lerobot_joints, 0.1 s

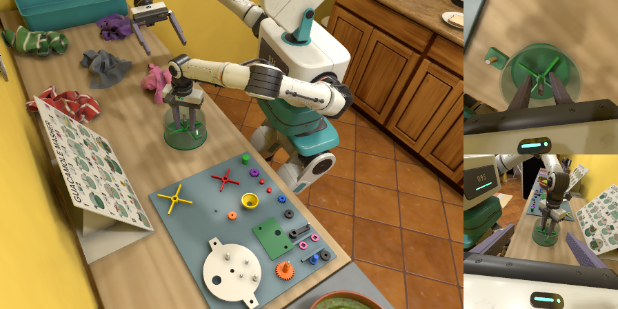R joints 124 57 -122 74 -8 89 -86, 464 -215 242, -16 89 -43, 98 17 0, 128. L joints 119 5 -120 81 -55 72 -63, 472 1 39, 0 0 -100, 82 -58 0, 42. Torso joints 292. Base. Camera 696 851 893, -29 -59 -75, -92 39 6
{"right_j1.pos": 124.0, "right_j2.pos": 56.8, "right_j3.pos": -121.7, "right_j4.pos": 73.9, "right_j5.pos": -7.6, "right_j6.pos": 89.0, "right_j7.pos": -86.4, "right_grip.pos": 100, "left_j1.pos": 119.5, "left_j2.pos": 4.9, "left_j3.pos": -119.5, "left_j4.pos": 81.2, "left_j5.pos": -54.9, "left_j6.pos": 71.8, "left_j7.pos": -62.7, "left_grip.pos": 33, "t1.pos": 292.4, "forward.pos": 0.0, "left.pos": 0.0, "turn_left.pos": 0.0}

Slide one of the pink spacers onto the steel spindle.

{"right_j1.pos": 124.1, "right_j2.pos": 56.9, "right_j3.pos": -121.7, "right_j4.pos": 74.0, "right_j5.pos": -7.6, "right_j6.pos": 89.0, "right_j7.pos": -86.3, "right_grip.pos": 100, "left_j1.pos": 120.2, "left_j2.pos": 5.1, "left_j3.pos": -118.9, "left_j4.pos": 80.8, "left_j5.pos": -54.4, "left_j6.pos": 72.9, "left_j7.pos": -62.9, "left_grip.pos": 33, "t1.pos": 292.6, "forward.pos": -0.1, "left.pos": 0.0, "turn_left.pos": 0.0}
